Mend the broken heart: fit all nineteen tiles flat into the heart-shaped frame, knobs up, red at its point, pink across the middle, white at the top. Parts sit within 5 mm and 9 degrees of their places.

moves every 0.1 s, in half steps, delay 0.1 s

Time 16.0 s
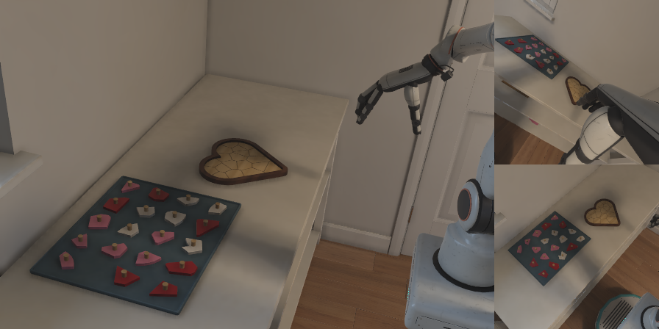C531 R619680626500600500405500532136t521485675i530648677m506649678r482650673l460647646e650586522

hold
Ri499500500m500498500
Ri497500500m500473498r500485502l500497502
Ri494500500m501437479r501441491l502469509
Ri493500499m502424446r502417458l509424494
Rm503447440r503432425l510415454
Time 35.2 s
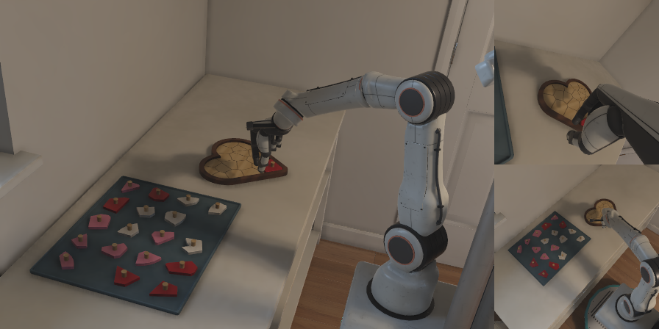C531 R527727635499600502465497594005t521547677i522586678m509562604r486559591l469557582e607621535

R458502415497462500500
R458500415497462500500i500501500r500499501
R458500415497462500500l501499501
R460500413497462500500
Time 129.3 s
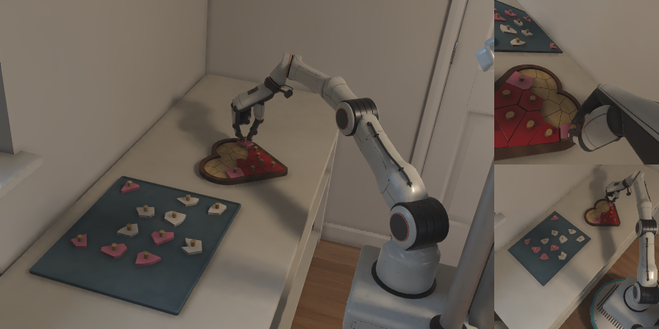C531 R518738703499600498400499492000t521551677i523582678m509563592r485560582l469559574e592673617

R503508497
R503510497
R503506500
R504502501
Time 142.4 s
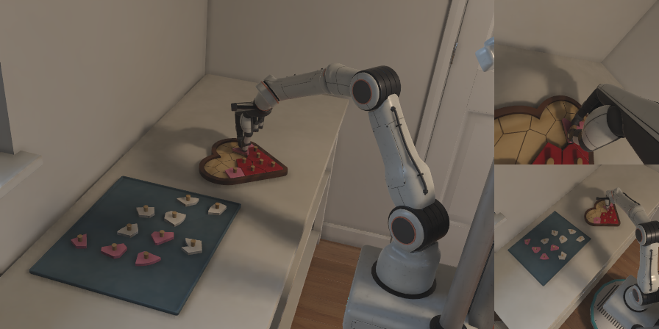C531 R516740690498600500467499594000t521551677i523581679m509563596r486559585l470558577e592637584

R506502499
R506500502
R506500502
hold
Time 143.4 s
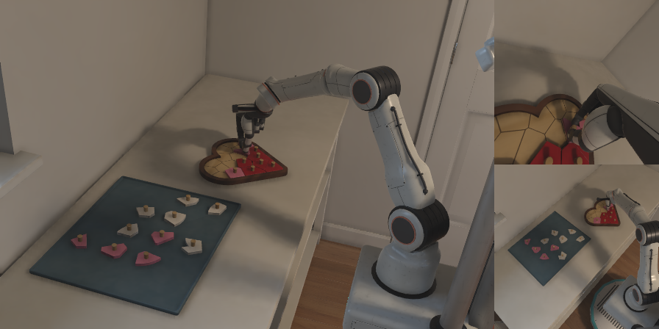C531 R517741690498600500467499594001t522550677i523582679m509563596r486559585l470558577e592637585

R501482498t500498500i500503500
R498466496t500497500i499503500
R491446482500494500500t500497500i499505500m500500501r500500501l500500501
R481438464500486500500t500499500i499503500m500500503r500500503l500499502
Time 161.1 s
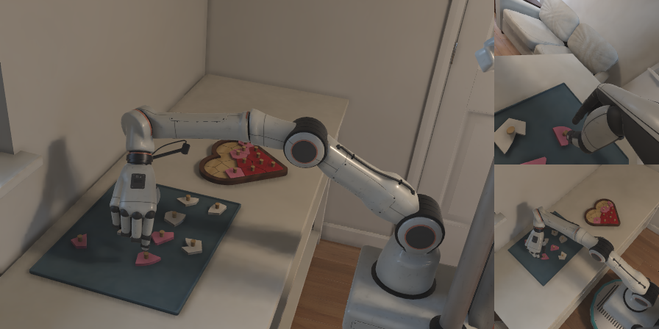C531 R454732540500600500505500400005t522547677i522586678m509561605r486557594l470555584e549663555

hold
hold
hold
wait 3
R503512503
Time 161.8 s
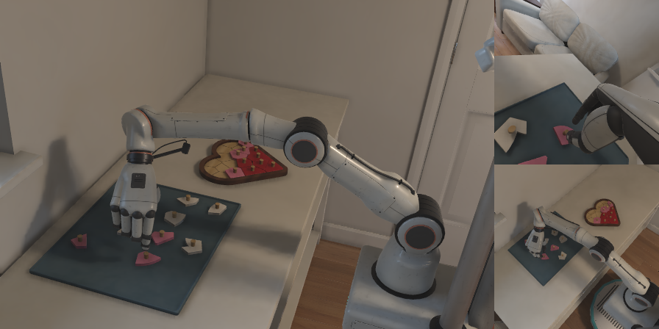C531 R454732541500600500504500400005t522547677i522586678m509561605r486557594l470555584e550663555

R503526503
R503536503
R502534501
R502530501
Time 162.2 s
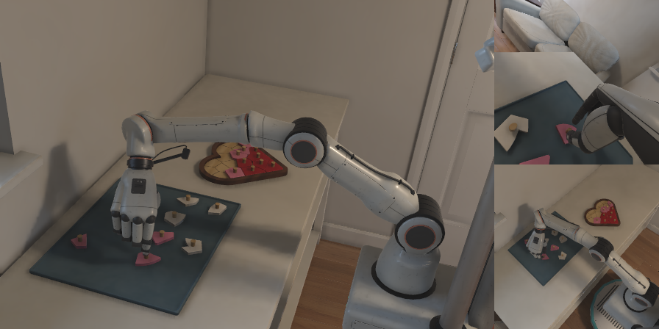C531 R455737541500600500505500400005t522547677i522586678m509561605r486557594l470555584e549663556

R502520501
R502510501
hold
hold
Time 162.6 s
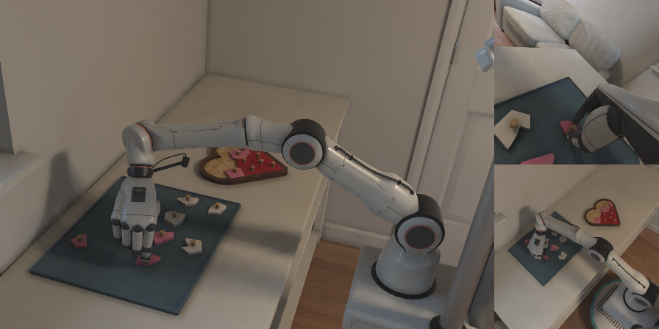C531 R454742541500600500504500400005t522547677i522586678m509561605r486557594l470555584e549664556

Rt499504500i500497500
Rt499506500i500494500
Rt500507500
Rt500507499i501493499
Rt500502499i501492499
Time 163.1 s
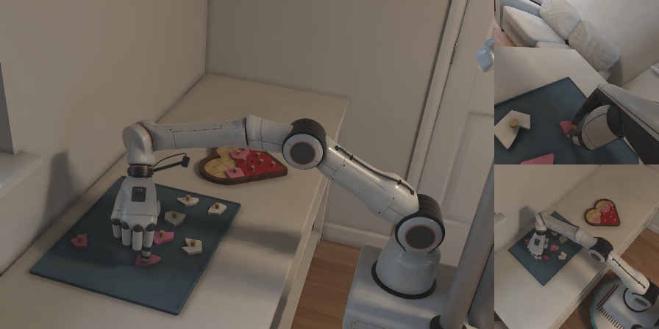C531 R454742541500600500504500400001t521550678i522583679m509561605r486557594l470555584e549664556

Rt500506498i501495498
Rt501510497i502492497m500500496r500501496l500501497
R503502503i501493497m500499495r500500496l501500496
R503500503m500500495r500500496l501501496
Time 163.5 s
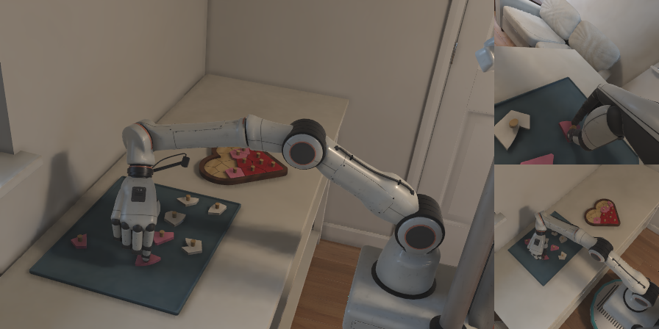C531 R454742541500600500504500400000t521550677i523581679m509562604r486557593l470556583e549664556

R504492501m500500495r500500496l501501496
R503480500
R502462501m500500496r500501496l500501497
R502450501m500500496r500501496l500501497
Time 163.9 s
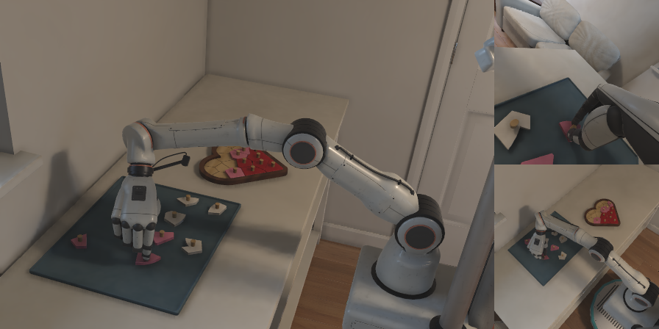C531 R455740541500600500505500400000t521551677i522582678m509562598r486557587l470557578e549664556

R502454501
R503468500m500501497r499501497l500501498
R503484500
Rm500501498r499502498
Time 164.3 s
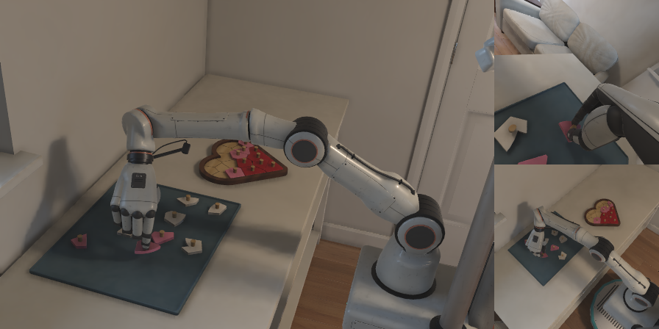C531 R454731541500600500504500400000t521551677i522582678m509562594r486558583l470558575e550663556

hold
hold
R509496515497502500500
R516496534497506500500
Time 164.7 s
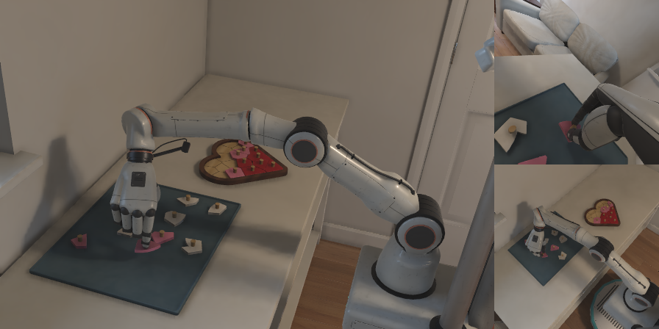C531 R454731541500600500504500400000t521551677i522582678m509563592r485559582l469559574e550663556

R526496563497512503500
R536498583497514503500
R541496595496516502500
R542498601496518502500
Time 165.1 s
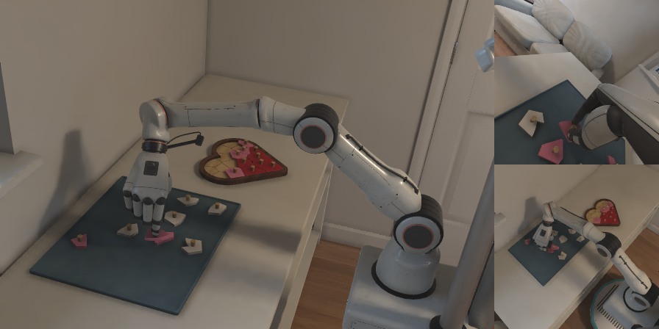C531 R460731556498600498496498400000t521551677i522582678m509563592r485559582l469559574e555656561

R544496605499520502500
R543498602499520502500
R543498602497518500500
R545498603497518500500
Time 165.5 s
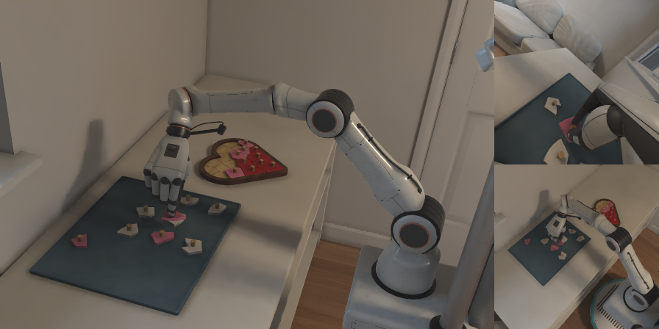C531 R469730578496600496480495402000t521551677i522582678m509563592r485559582l469559574e564649570

R542498601497520500500
R543498602497520500500
R543498602497518500500
R543498602500518500500
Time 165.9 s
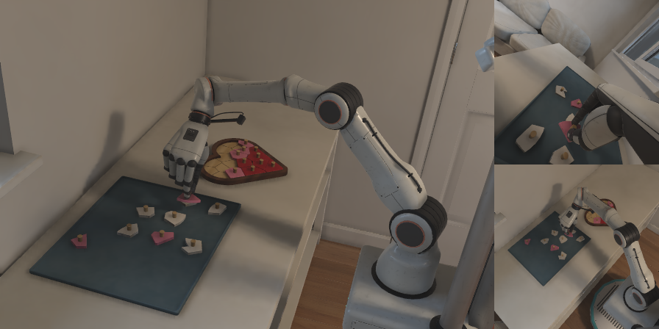C531 R477730598494600493468492406000t521551677i522582678m509563592r485559582l469559574e570648579

R542498601500518500500
R543498599497518500500
R542500601497518500500
R543498599497518500500
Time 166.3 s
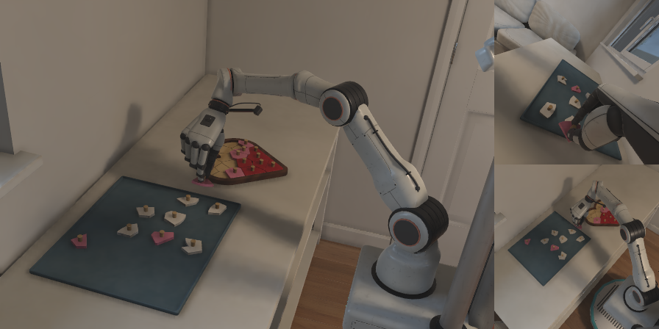C531 R487730624492599491453489412000t521551677i522582678m509563592r485559582l469559574e575651589

R542500598497518500500
R541502595498518499500
R534514576498514499500
R524526556500512500500
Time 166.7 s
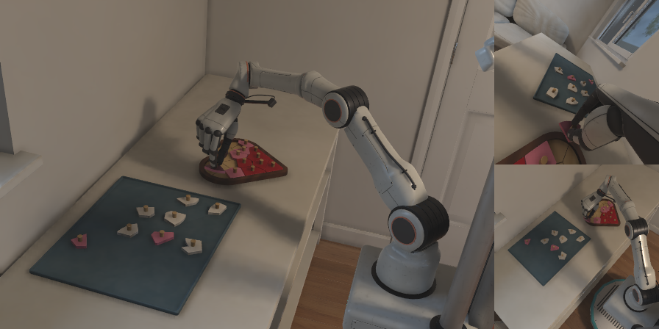C531 R496731645491599489442486420000t521551677i522582678m510563592r485559582l469559574e579658599

R513532529
R504526508
R500512497
hold
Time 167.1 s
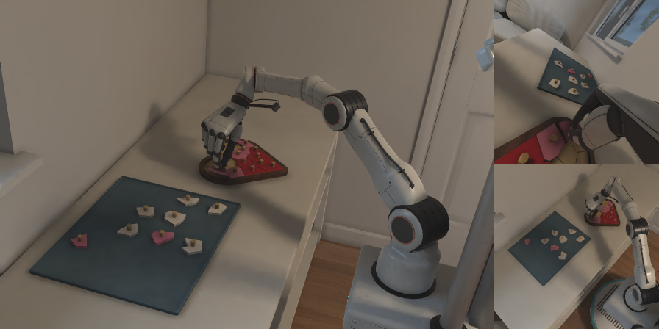C531 R498737651491599489439486422000t521551677i522582678m510563592r485559582l469559574e580662604

hold
R500498497
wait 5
R501498496
hold
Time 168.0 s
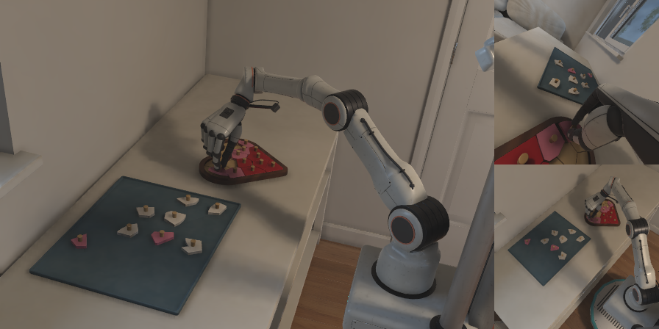C531 R498737651491599490439486422000t521551677i522582678m510563592r485559582l469559574e580662604

hold
hold
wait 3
R503500500497500500500
R505502504492500501500
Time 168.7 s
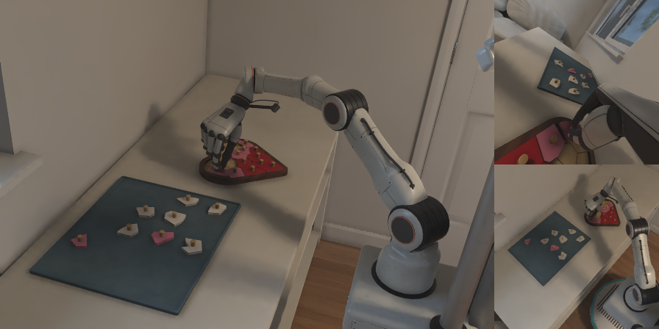C531 R498737650491599490439486422000t521551677i522582678m510563592r485559582l469559574e580662603

R505506504
R502508501
R503502500
R507500503
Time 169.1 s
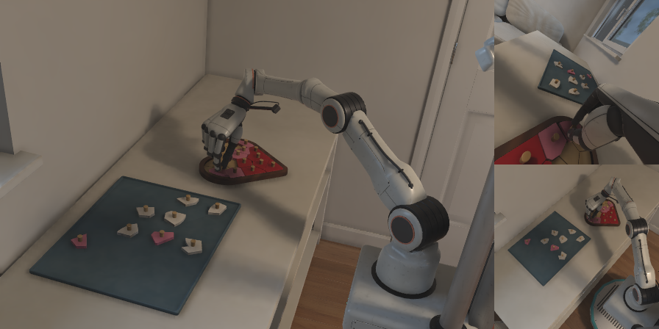C531 R498739651491599486439483423000t521551677i522582678m510563592r485559582l469559574e580665605

R504502501504502495500
R500504497508502493500
R495504493509500492500
R498502493510500490500
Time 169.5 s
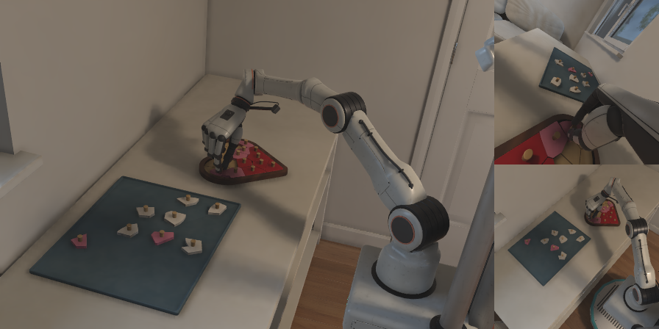C531 R499740652493599488438486423000t521551677i522582678m510563592r485559582l469559574e580664605

R500502487509500492500
R502502481507500495500
R504502485
R503502493501500498500
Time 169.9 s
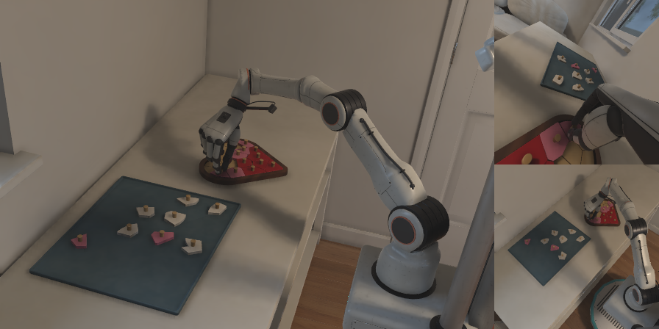C531 R499741650499600495437495422000t521552677i522582678m510563592r485559582l469559574e579660601

hold
hold
R500498500t502506498i501494498
Rt500502500i500498500
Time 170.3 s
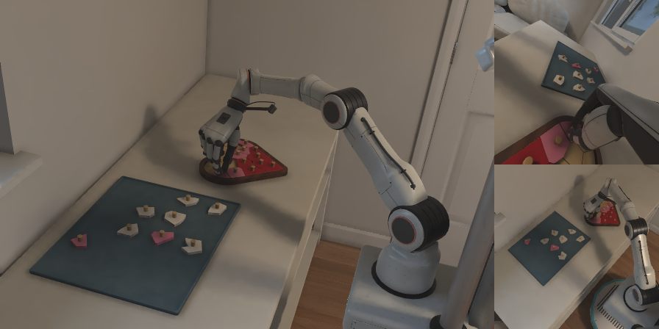C531 R499741649500600496437496422000t521552677i522582678m510563592r485559582l469559574e579660601

R500498500t500499500i500501500
R500494500i500501500
R501484498t500498500i500502500
R501468496t500498500i500502500
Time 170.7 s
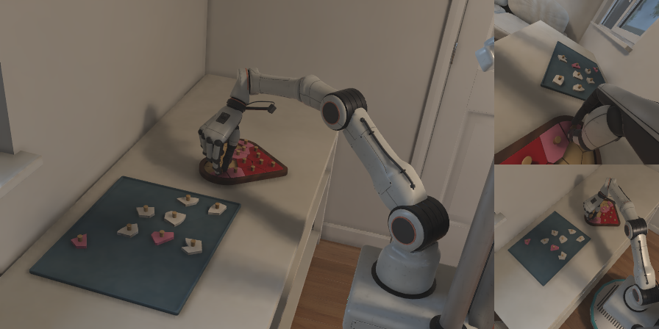C531 R499740649500600495437496422001t521550677i522583679m510563592r485559582l469559574e579660601

R489446486503504500500t500497500i500504500
R473436470503510500500i499502500m500500503r500499503l500498503
R452454448501518498500m499501506r501496505l501497504
R436480433501524498500m499501506r500498508l500499503
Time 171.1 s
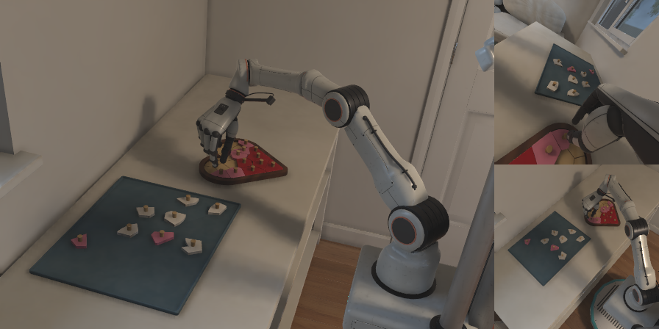C531 R496730646500600496434497425006t521547677i522586679m510563593r485559582l469558575e579656598

R426492422500528500500i500499499m499502505r500500506l500500502
R428494421502528501500t500500499m500500503r500501505l500500502
R426496422502528501500m500500503r500500503l501500502
R425498421502528501500m500500503r500500503l501500502
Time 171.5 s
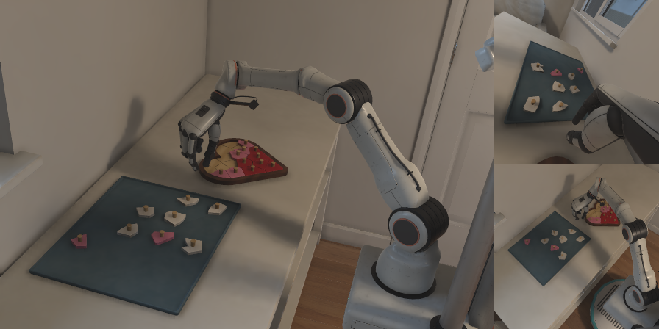C531 R481728631501600497421499439007t521547677i522585678m509564600r486557591l469557579e577648587

R426500422502528501500m500500503l500500502
R426498422502528504500m500499502l500500502
R426498422503528503500l500500502
R426498422503528503500m500499501l501500502
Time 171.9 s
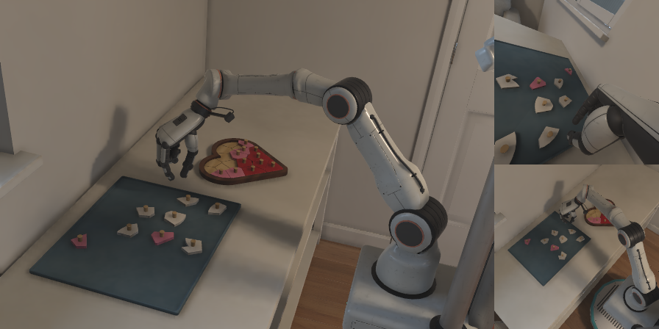C531 R465728614501600497410500457006t521547676i522586678m509564603r486557593l469556582e575644577

R426498422503528503500m500499502
R426498420500530503500l501499501
R426498422502528504500m500499501l500499501
R428500424503528503500
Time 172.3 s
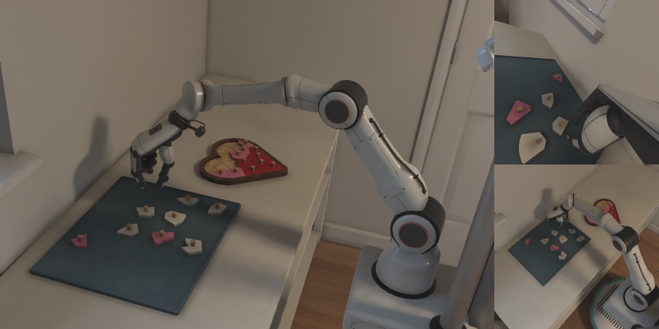C531 R448728597501600498403501478006t521547676i522586678m509562605r486557594l470556584e570643568

R426498422502528501500
R424498423503528503500
R424498423503528503500
R426500422503528503500
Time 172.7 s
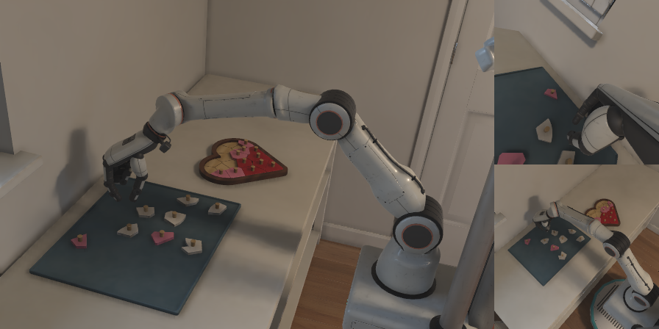C531 R434728582501600498400501496005t521547676i522586678m509562605r486557594l469555584e563647559

R428500424503528503500
R430502425502526501500
R436506433502524501500
R449512448502520501500
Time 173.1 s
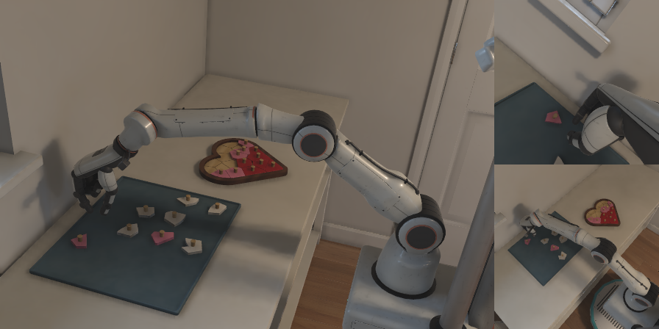C531 R416728563501600499402501520005t521547676i522586678m509562605r486557594l469555584e552658551

R468514469500512503500
R486516486
R497508497
R501504498502500501500
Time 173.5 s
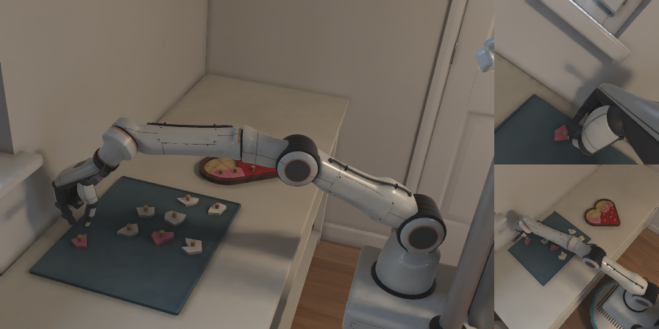C531 R408731556501600499404501530005t521547676i522586678m509562605r486557594l469555584e544671546

hold
hold
hold
hold
R503496503
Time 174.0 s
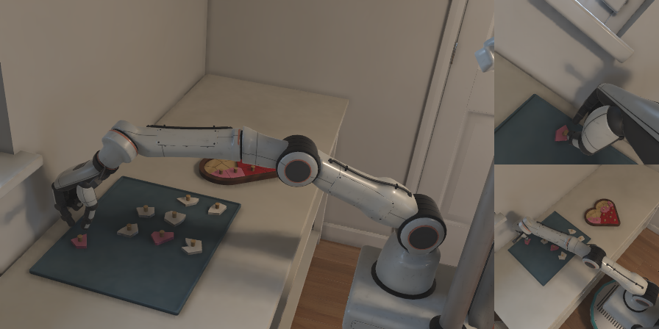C531 R408732555500600500404500530005t521547676i522586678m509562605r486557594l469555584e544670546

R503496505
hold
hold
hold
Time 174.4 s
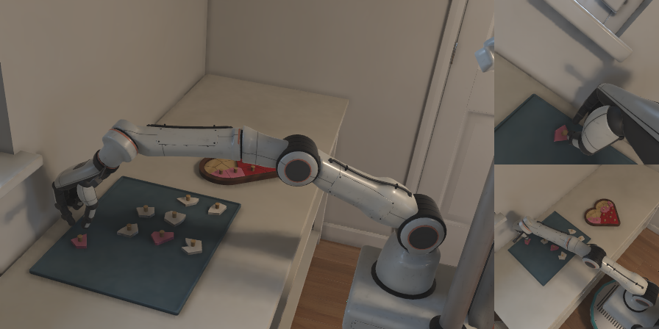C531 R408732556500600500404500530005t521547676i522586678m509562605r486557594l469555584e544670546

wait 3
R507512498
R509526495
R508534493
R505532497
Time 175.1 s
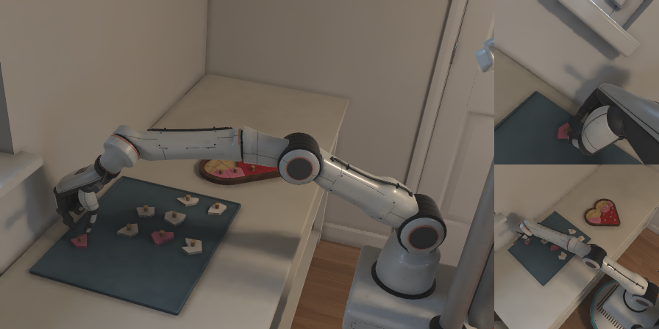C531 R409736555500600500404500530005t521547676i522585678m509562605r486557594l469555584e545669546

R503528500
R502522501
R503512503
hold
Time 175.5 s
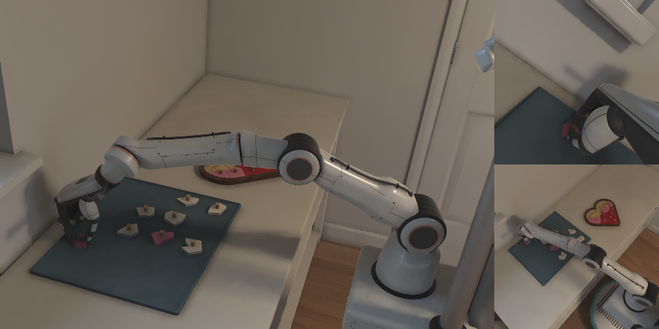C531 R409742555500600500404500530005t521547676i522585678m509562605r486557594l469555584e545669545

hold
Rt500502500i500499500
Rt500504500i500497500
hold
Rt500504500i500496500
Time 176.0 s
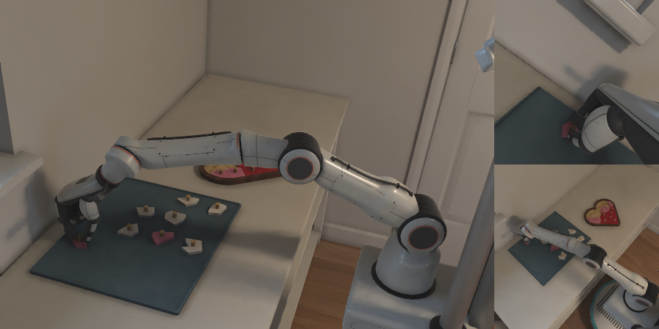C531 R409742555500600500404500530002t521549676i522584678m509562605r486557594l469555584e545669545

Rt500499500i500496500
Rt500502500i500499500
Rt501506498i501496498m500500497r500501497l501500498
Rt501507498m500499495r500500496l501501496
R503500500t501508498i501495498r500500496
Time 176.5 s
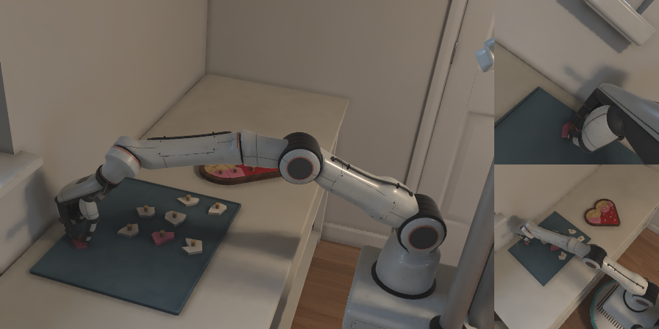C531 R409742555500600500404500530001t521550677i523582678m509562605r486557593l470555584e545669545

R503492500m500500495r500500496l501501496
R503480500t501506499m500500495r500500496l501501497
R503460503r500501496l500501497
R503446503m500500496r500501496l500501497
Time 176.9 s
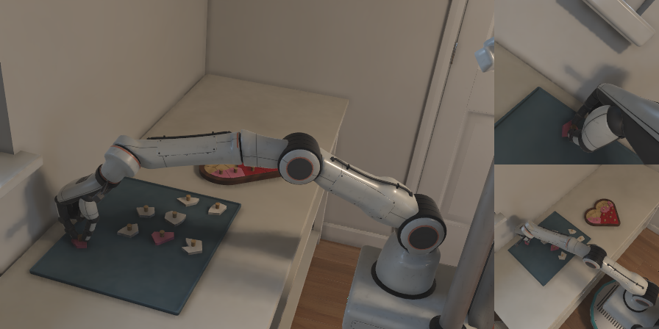C531 R409741554500600500404500530000t521551676i523582677m509562598r486557587l470557579e545669545

R504454501
R503468500m500501496r499501497l500501497
R502482501
hold
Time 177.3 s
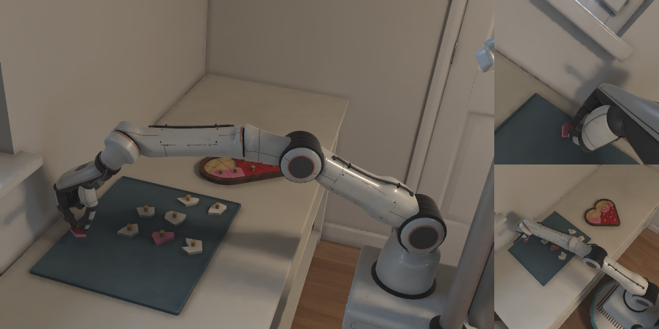C531 R409731555500600500404500530000t521551677i523582677m509562594r486558583l470558575e546668545

Rm500501499r500502499
R503498500
hold
hold
R511498514499504502500
